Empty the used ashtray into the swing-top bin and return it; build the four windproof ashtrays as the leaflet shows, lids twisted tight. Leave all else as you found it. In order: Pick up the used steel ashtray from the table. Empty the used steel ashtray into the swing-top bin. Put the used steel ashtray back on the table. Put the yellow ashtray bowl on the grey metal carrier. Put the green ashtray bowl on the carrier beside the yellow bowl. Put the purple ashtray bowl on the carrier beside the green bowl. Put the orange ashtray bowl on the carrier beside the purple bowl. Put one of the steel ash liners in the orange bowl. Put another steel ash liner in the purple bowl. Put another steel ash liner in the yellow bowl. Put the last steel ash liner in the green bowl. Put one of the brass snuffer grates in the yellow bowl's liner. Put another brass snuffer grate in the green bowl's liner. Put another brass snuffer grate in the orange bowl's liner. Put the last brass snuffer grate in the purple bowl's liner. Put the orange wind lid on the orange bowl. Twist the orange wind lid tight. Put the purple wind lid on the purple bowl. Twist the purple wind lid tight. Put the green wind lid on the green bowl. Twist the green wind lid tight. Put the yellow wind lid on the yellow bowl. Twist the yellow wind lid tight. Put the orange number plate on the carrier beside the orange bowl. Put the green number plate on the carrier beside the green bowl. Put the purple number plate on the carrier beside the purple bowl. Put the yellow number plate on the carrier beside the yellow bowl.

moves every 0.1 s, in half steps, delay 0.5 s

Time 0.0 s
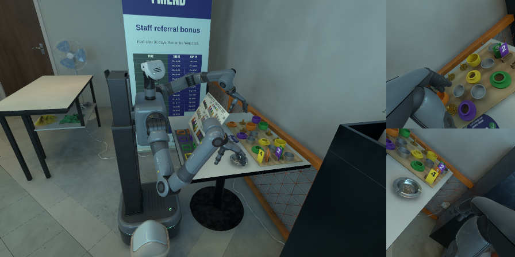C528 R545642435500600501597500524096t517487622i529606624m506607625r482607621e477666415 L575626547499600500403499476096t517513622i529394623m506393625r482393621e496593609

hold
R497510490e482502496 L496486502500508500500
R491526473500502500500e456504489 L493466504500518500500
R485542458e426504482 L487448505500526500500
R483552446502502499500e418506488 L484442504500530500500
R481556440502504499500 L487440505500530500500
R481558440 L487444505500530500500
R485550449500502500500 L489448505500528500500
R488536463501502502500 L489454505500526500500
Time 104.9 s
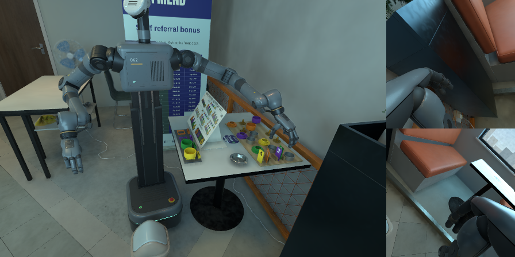C528 R375651424500600500542500409034t517522623i526572625m506572624r487540567e323588524 L613626459499600500428499569084t517504623i528403625m506403625r487460566e555571556

B468501483
B456501477
R494496510 L493492508 B447501473
B441501472
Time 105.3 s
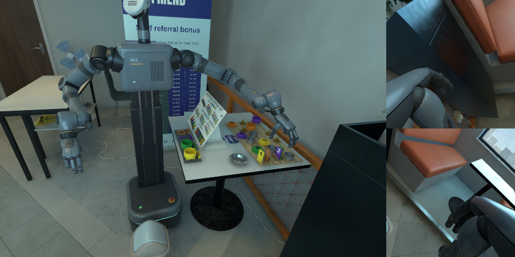C528 R375651424500600500542500409034t517522623i526572625m506572624r487540567e323588524 L613626459500600500428500569084t517504623i528403625m506403625r487460566e554571556

L500500500 B438502469
B438502469
B441502471
B447501476
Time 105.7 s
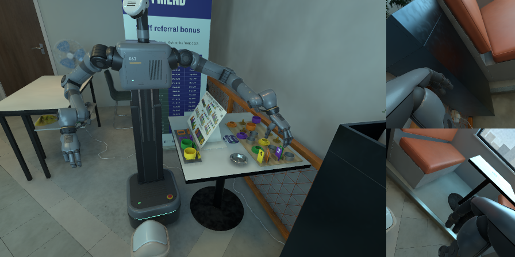C528 R366651437500600500538500408034t517522623i526572625m506572624r487540567e318588540 L605626462500600500431500572084t517504623i528403625m506403625r487460566e551571562

B456501480
B468501485
R504502494 L504504495 B481500490
L504506494 B493500499
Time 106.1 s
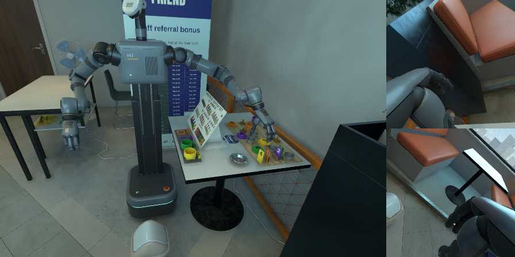C528 R348651469500600500530500405034t517522623i526572625m506572624r487540567e311588576 L589626472500600500438500578084t517504623i528403625m506403625r487460566e544571576

B497500509
B495500520
R500498500 B489500533
R500496504 L501496511 B485500544
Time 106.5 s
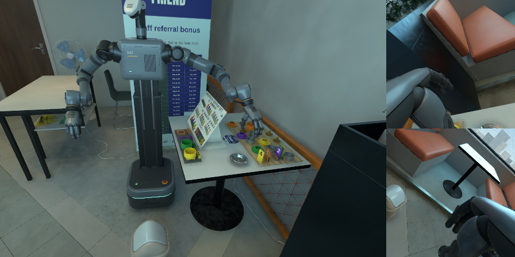C528 R338650494500600499523499403034t517522623i526572625m506572624r487540567e307588602 L578625481500600500443501582084t517504623i528403625m506403625r487460566e540571587

B482499554
B479499563
R504500498 L502500499 B476499570
R502500499 B475498574
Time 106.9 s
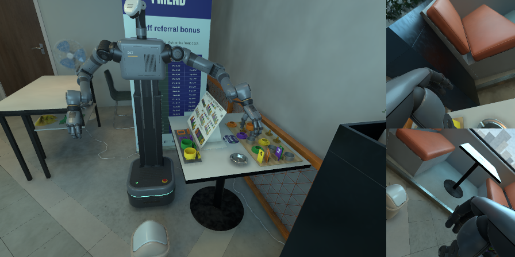C528 R340651494500600500525500403034t517522623i526572625m506572624r487540567e307588603 L580626485500600500442500581084t517504623i528403625m506403625r487460566e540571593

L500498504 B474498579
B473498580
B473498577
B475498575
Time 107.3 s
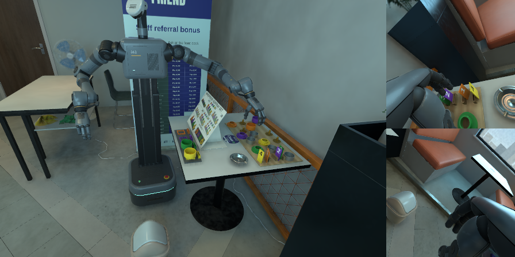C528 R355650492500600500540500408034t517522623i526572625m506572624r487540567e306588593 L594626521500600500430500571084t517504623i528403625m506403625r487460566e538571620

B477498570
B479498563
B481499553
L500500496 B484499543
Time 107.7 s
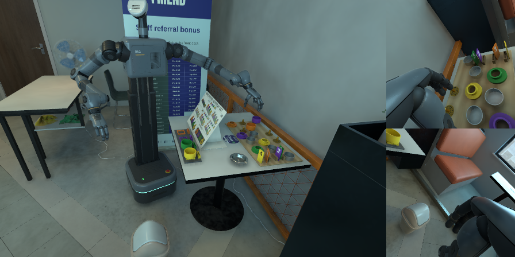C528 R379650492500600500559500420034t517522623i526572625m506572624r487540567e308588580 L605626575500600500416500554084t517504623i528403625m506403625r487460566e528571658

B488499532
R499502498 B492499522
L502500495 B497500510
R498502496 B506500501
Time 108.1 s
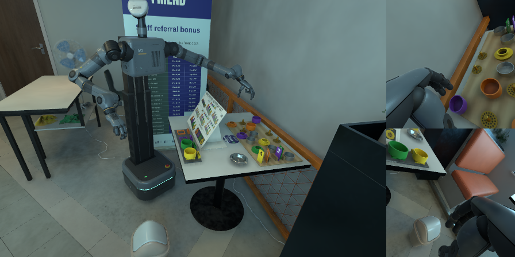C528 R401650498500600500575500434034t517522623i526572625m506572624r487540567e313588568 L604626627500600500406500534084t517504623i528403625m506403625r487460566e511571692

B521499498
R503502496 B536499497
L507506492 B547500499
B553500500
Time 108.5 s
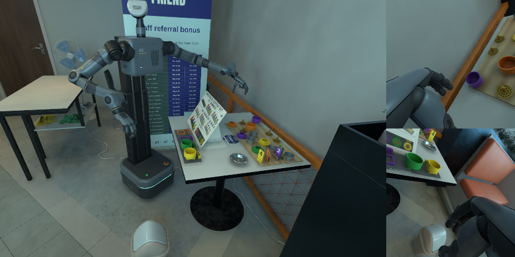C528 R410650502500600500582500443034t517522623i526572625m506572624r487540567e316588563 L599626652500600500403500524084t517504623i528403625m506403625r487460566e500571706

B553500499
B546500498
B533500498
B518500498
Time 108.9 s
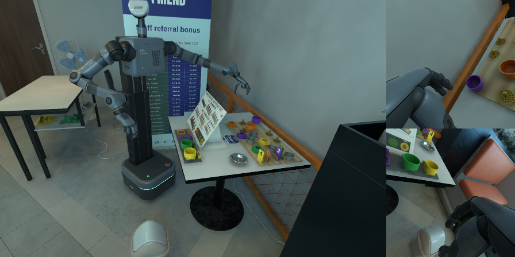C528 R414650497501600499581499442034t517522623i526572625m506572624r487540567e321588558 L604625645501600500403501525084t517504623i528403625m506403625r487460566e506571700

hold
hold
hold
hold
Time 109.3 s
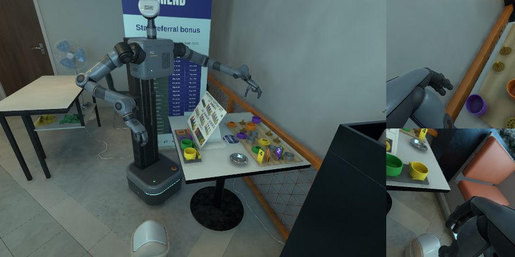C528 R431651483500600500581500442034t517522623i526572625m506572624r487540567e337588544 L621626631500600500403500525084t517504623i528403625m506403625r487460566e523571686

hold
L512526496500498500500 B500500500
L517548498500494500500
L521568498500490500500
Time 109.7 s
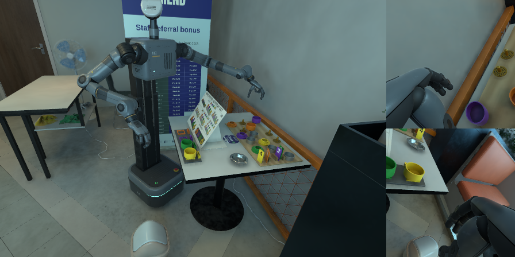C528 R435651479500600500581500442034t517522623i526572625m506572624r487540567e341588541 L626626626500600500403500525084t517504623i528403625m506403625r487460566e527571683

L525580496500486500500
L528592493500482500500
L529594492500478500500
L529590490500478500500
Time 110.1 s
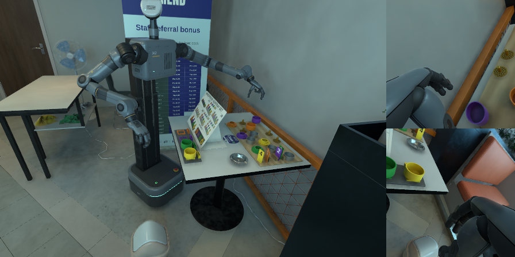C528 R435651479500600500581500442034t517522623i526572625m506572624r487540567e341588541 L626628626500600500403500525084t517504623i528403625m506403625r487460566e527572682

L526580489500482500500
L518564491499488498500
L511546495501492497500
L504524500
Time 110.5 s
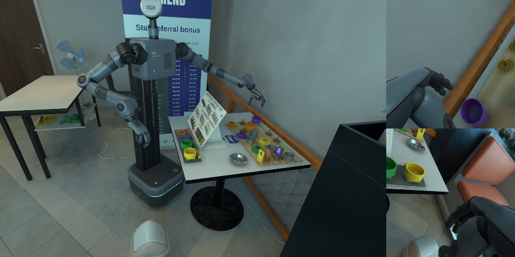C528 R435650479500600500581500442034t517522623i526572625m506572624r487540567e341588542 L631645625499600500401499515084t517504623i528403625m506403625r487460566e529582671

hold
L501500502500500500500
hold
hold
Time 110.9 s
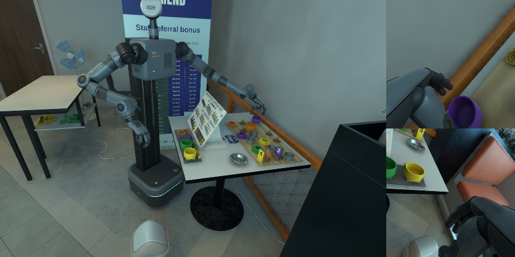C528 R435650479500600500581500442034t517522623i526572625m506572624r487540567e341588542 L636660623498600500400498503084t517504623i528403625m506403625r487460566e532588655

L500514500
L499528503
L499532503
L500528500t500497500i500503500m500502500
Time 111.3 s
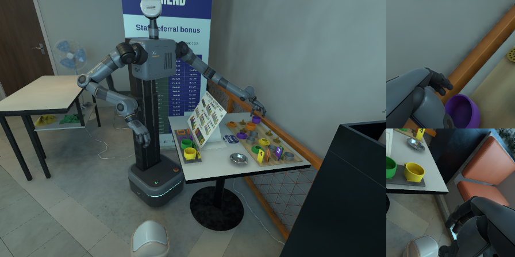C528 R435650479500600500581500442034t517522623i526572625m506572624r487540567e341588542 L637665623499600500400499500084t517504623i528403625m506403625r487460566e532589651

L500518500t500494500i499506500m500505500
L500510500
Lt499495500i499506500m500505500
Lt499495500i499506500m500505500
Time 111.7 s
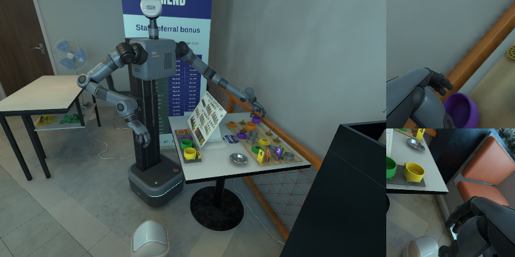C528 R435650479500600500581500442034t517522623i526572625m506572624r487540567e341588541 L637668623499600500400499500084t517504623i528403625m506403625r487460566e532589649

Lt500495500i499505500m500505500
Lt500499500i500501500m500505500
Lm500505500
Lt500495500i500503500m500501499
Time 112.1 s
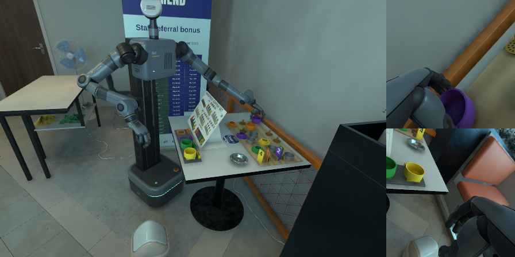C528 R435651479500600500581500442034t517522623i526572625m506572624r487540567e341588541 L637672623499600500400499501075t517499624i528408625m506407625r487460566e533590644

Lt501486500i499507500m500504499r500500498
Lt501477499i499510500m500508499r500500497
Lt501477499i499511500m500510499
L500488500t501477499i499513500m500511499r500500497
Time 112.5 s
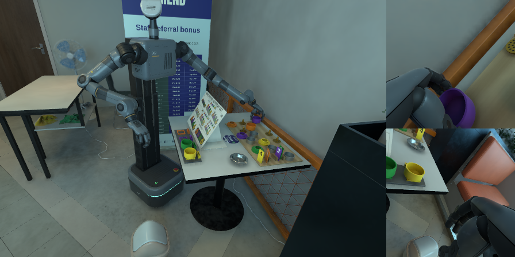C528 R435650479500600500581500442034t517522623i526572625m506572624r487540567e341588541 L637672623499600500400499500068t517497623i527412625m506413625r487460566e533590644

L500478496t502478498r500500497
L502472477
L503470449t502477498r500500497
L505468426
L503466409
